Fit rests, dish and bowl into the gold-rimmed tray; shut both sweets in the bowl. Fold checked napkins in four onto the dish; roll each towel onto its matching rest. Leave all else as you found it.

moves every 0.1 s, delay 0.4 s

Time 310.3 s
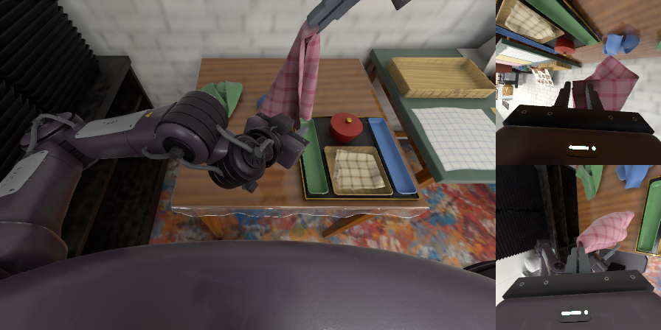C560 R525539330438578509578562503002e614508262 L530586324558542569424500564029e418575302 E500560

L500499499500500500495
hold
L499499498500500500496
hold
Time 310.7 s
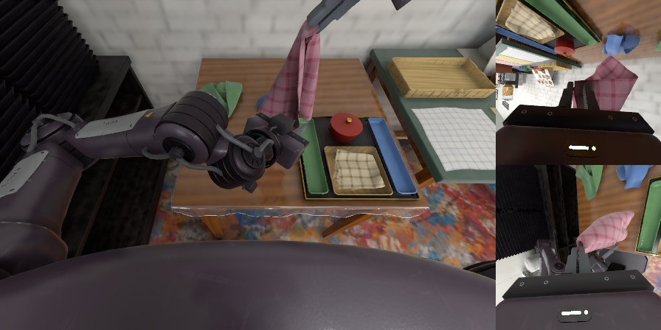C560 R525539330438578509578562503002e614508262 L529586324558542569424500564019e418575302 E500560

L499499499500500500497
hold
L499499499500500499497
hold
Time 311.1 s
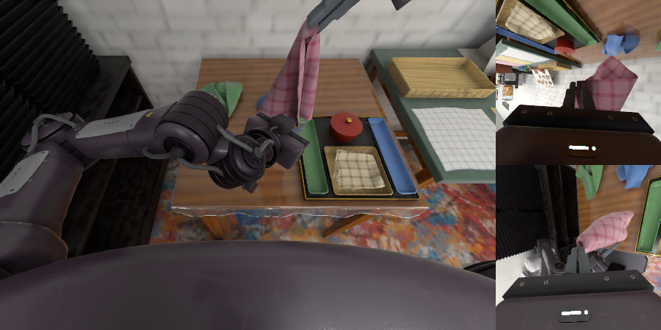C560 R525539330438578509578562503002e614508262 L529586323558543569424500565010e419575302 E500560

L499498498500500500500
L500498498
hold
L499499499500500500505
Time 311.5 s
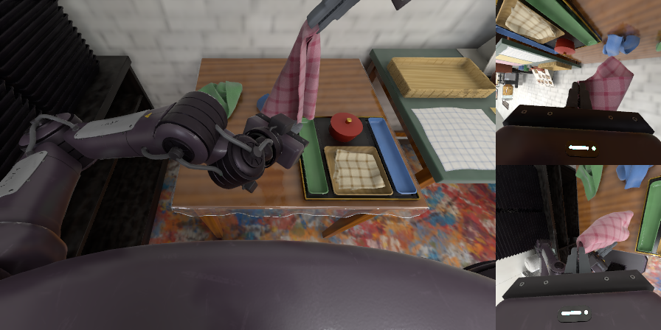C560 R525539330438578509578562503002e614508262 L529587324558542569424500564002e418575302 E500560

L499499499
hold
hold
hold
hold
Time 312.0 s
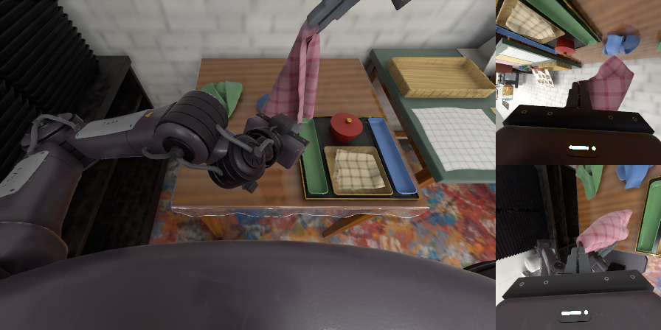C560 R525539330438578509578562503002e614508262 L530586324558543569424500565002e418576302 E500560

hold
hold
hold
hold
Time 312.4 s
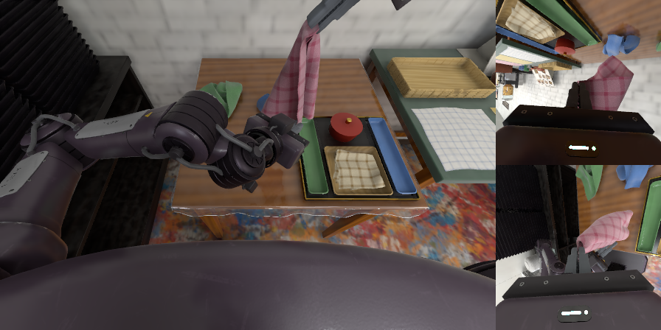C560 R525539330438578509578562503002e614508262 L530586324558543569424500565002e418575302 E500560

hold
R500499497500500498500 L492499497500501503500
R501500496500500497500 L484498496499503506500
R501500495501500495500 L476497495499505508500e484484498
R501501494501500494500e495495501 L470497495498506510500e473467498
R501502493501501494500e496496503 L467497495498507511500e468459494
R501504493501501494500e496496503 L468496495498507511500e466459487
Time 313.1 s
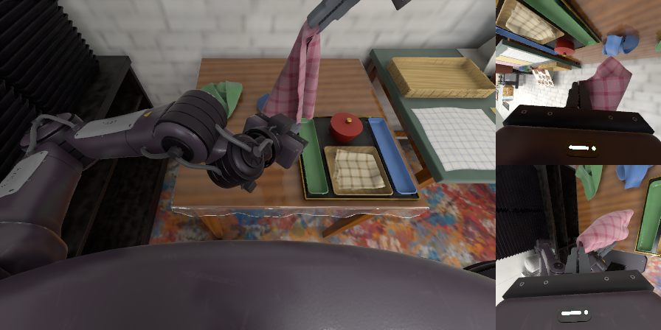C560 R525539329439579508579561503002e614507262 L528586323558544569424499565002e418575302 E500560

R501504493501501493500e495494501 L469494494497508511500e466465482
R501506493501501493500 L469492494497508511500e470477480
R501507492501500494500 L470491495497508510500e474487479
R501508492501500494500e498497500 L471491495497509510500e474484476
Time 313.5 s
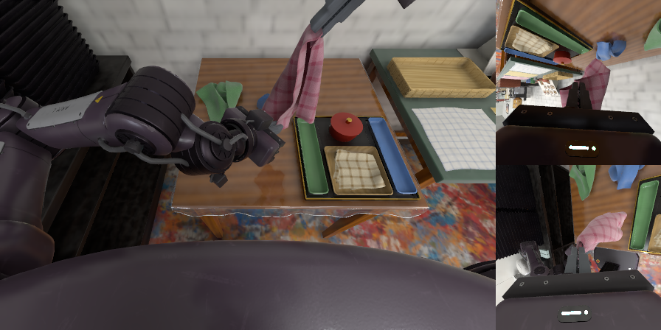C560 R526540328445583510584555503002e613506262 L516585322557553563431490572002e408563300 E500560

R500509493501501494500e495495500 L471490495497510510500e475481474
R498511492501501493500 L471489495497510510500e478485475
R497513492501500493500 L471488496497510510500e483487478
R497516492501500493500 L472489496497511510500e485487479
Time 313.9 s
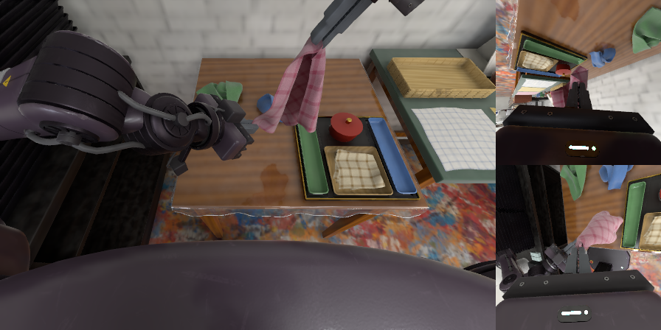C560 R527543325453588512588547503002e611503262 L503582320554565554442483580002e395552292 E500560

R497519492501501494500 L474492496497511509500e488488480
R496522491502501494500 L476493496497510508500e490491484
R494524491502501493500 L477492496496510508500e494489488
R493526491501501493500 L477492496496511508500e495488489
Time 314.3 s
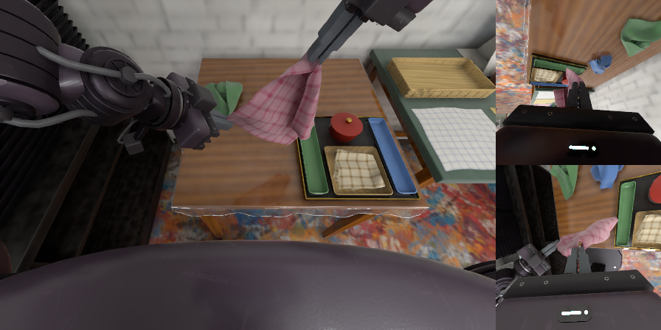C560 R527548322463592513593537503002e609501262 L490578318551575543458478588002e385545281 E500560

R491526491501500494500 L478491496496512508500e497487492
R491526491501500494500 L480490496496511507500e500488496
R493520493501501495500 L485492496497509505500e501490497
R496514495501501496500 L490495497498506503500e502492498
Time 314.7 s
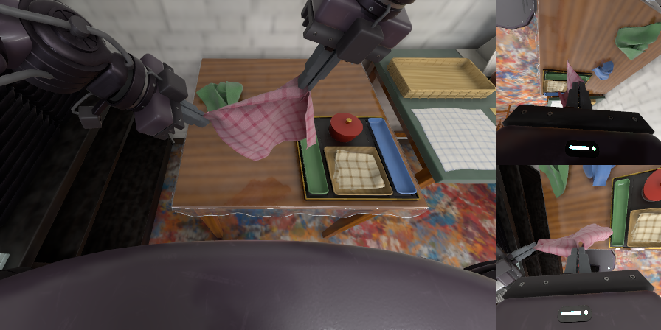C560 R525558319472595516596528502002e607500264 L479575316547583531476479595002e380540273 E500560

R499507497 L495497498499503502500
R502502498 L498498499
hold
hold
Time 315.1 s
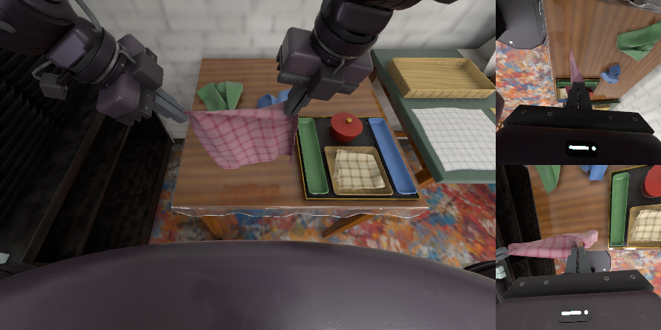C560 R520568315480597517598520502002e602498268 L471571315543588518494482598002e380535269 E500560

hold
hold
hold
hold
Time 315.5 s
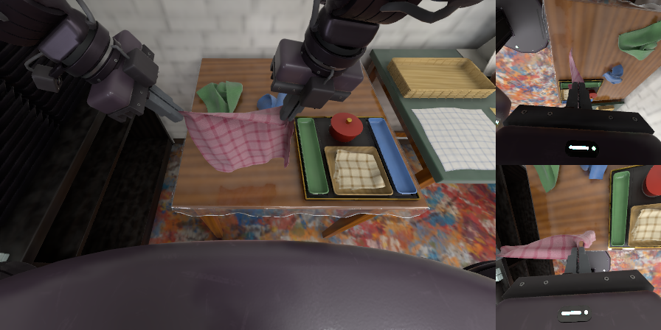C560 R519570315482597518598518502002e601498269 L470570315543589516497484599002e380534269 E500560

hold
hold
hold
hold
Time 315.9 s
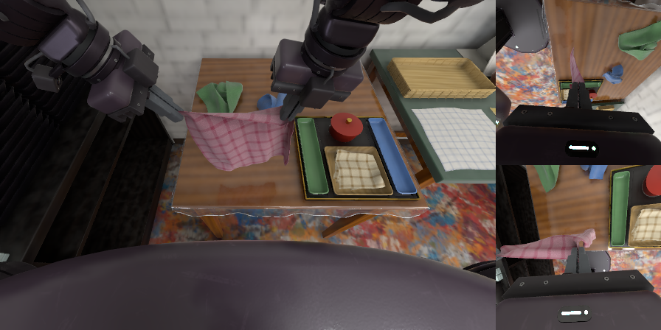C560 R519570315482597518598518502002e601498269 L470570315543589516497483599002e380534269 E500560

hold
hold
hold
hold
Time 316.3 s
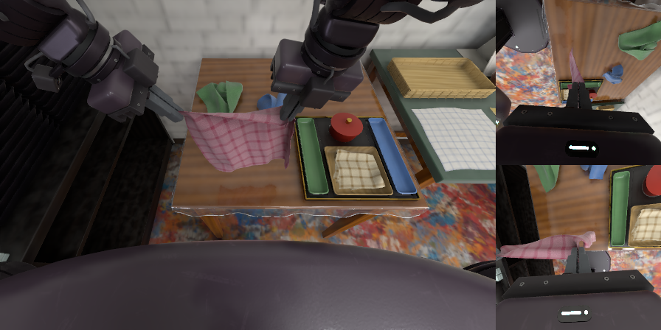C560 R519570315482597518598518502002e601498269 L470570315543589516497483599002e380534269 E500560

hold
hold
R502504496499497498500 L498503496499499502500
R501510492498493498500 L497507493498499504500e502495501
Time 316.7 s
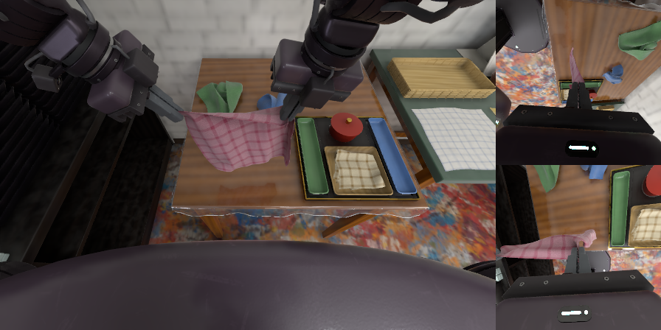C560 R519570315482597518598518502002e601498269 L470570315543589516497483599002e380534269 E500560

R499516488497489498500 L497510490497500506500e503490501
R499519486496487498500 L497512487496500506500e504490501
R499521486495486498500 L497514486496500507500e504490502
R499522488494487498500 L497515487495500507500e504490503
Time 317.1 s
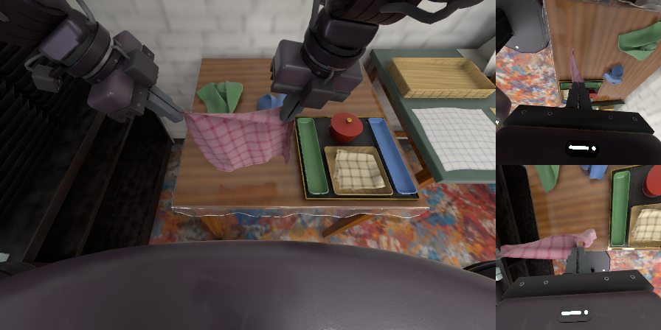C560 R519571314482597517598518503002e601498269 L470571314542589516497484599002e380534270 E500560

R499523490494487498500 L498517490495500506500e505491504
R500524493493488499500 L499518493495500505500e505491504
R502524497493490500500 L499518496495500504500e506492505
R502523502494492500500 L499519500495500503500e506493506
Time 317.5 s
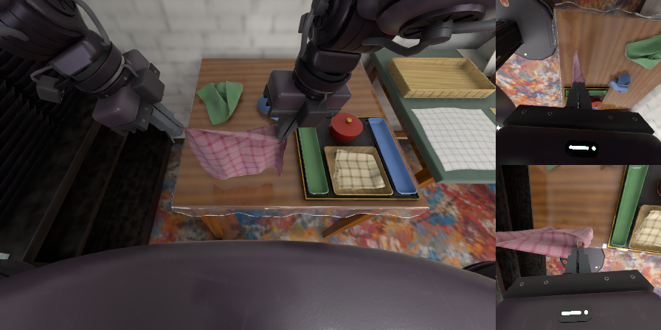C560 R518579309481598509597517520002e600499273 L469576309534593510499489599002e381530270 E500560

R502520506495494499500 L499518506496500502500e507493507
R503517511496495499500 L498517512496500501500e508493507
R503515514497497500500 L498516515497500501500e509493509
R503515517498498500500 L499515517498499501500e509496511
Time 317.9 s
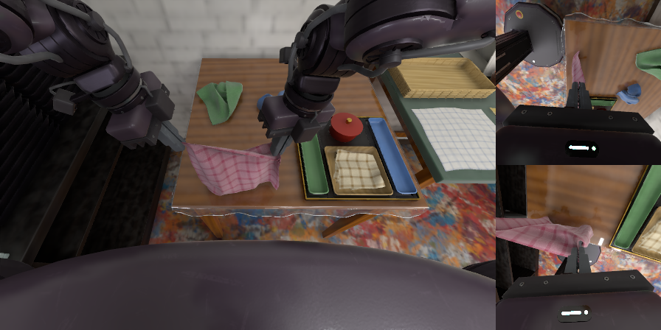C560 R517589307482598496592519534002e598502279 L468584306528596502500497600002e384526271 E500560

R504514519498498499500 L500515519
R504514519 L499516520499500500500
R503513520499500499500 L499515520499500500500
R503513520 L499514520499500501500
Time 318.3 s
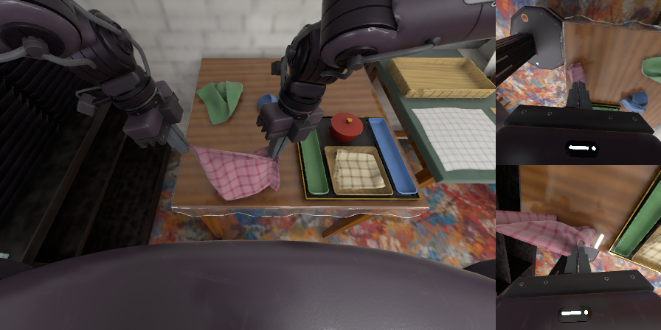C560 R516598312481597487589522540002e593505286 L468592312526596495501504600002e388522275 E500560

R503512520499499499500 L499513520
R503512520 L499514520500499501500
R503512521 L499514521499499500500
R504513521499500500500 L499514521
